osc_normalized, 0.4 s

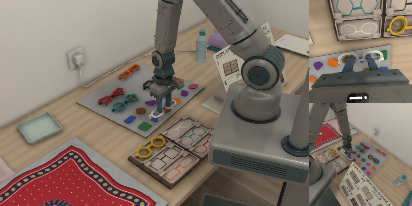R 410 -77 859, 0 0 -100, 39 92 0, 39. Base. Camera 44 1009 1719, 28 -76 -59, -94 -34 -2

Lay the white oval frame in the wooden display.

[0.000, 0.000, 0.000, 0.000, 0.000, 0.000, 0.35, -0.044, 0.000, 0.016]
